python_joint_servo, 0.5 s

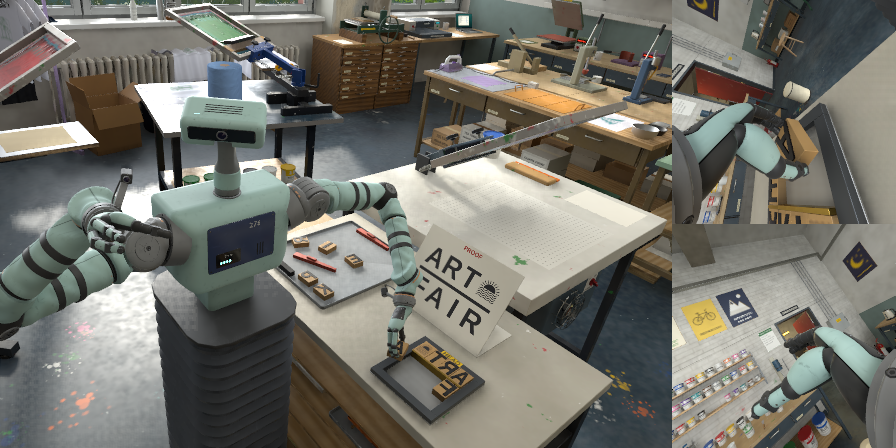R joints 30 82 29 132 66 -83 147, 397 -347 677, 88 48 3, 44 -82 35, 81, tips 13 -10 103, 18 89 104, 3 90 105. L joints -7 81 -24 116 105 -26 -60, 350 340 76, 35 1 -94, -40 91 -14, 55, tips 13 -7 104, 18 -74 106, 4 -74 105. Torso joints 360. Base. Camera 1043 -561 1083, -65 58 -49, 63 77 9
right.servo_j([0.529, 1.432, 0.511, 2.307, 1.144, -1.450, 2.570])
right.gripper.move(0.081)
right.move_thumb(0.013, -0.010, 0.103)
right.move_index(0.018, 0.089, 0.104)
right.move_middle(0.003, 0.090, 0.105)
left.servo_j([-0.119, 1.413, -0.415, 2.020, 1.838, -0.447, -1.048])
left.gripper.move(0.055)
left.move_thumb(0.013, -0.007, 0.104)
left.move_index(0.018, -0.074, 0.106)
left.move_middle(0.004, -0.074, 0.105)
torso.move(0.360)
base.move(0.000, 0.000, 0.000)

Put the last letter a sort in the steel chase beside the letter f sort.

right.servo_j([0.529, 1.430, 0.512, 2.307, 1.144, -1.449, 2.569])
left.servo_j([0.312, 1.146, -0.517, 1.547, 2.217, -1.079, -1.370])
left.gripper.move(0.040)
left.move_thumb(0.014, -0.028, 0.102)
left.move_index(0.018, -0.063, 0.105)
left.move_middle(0.004, -0.065, 0.104)
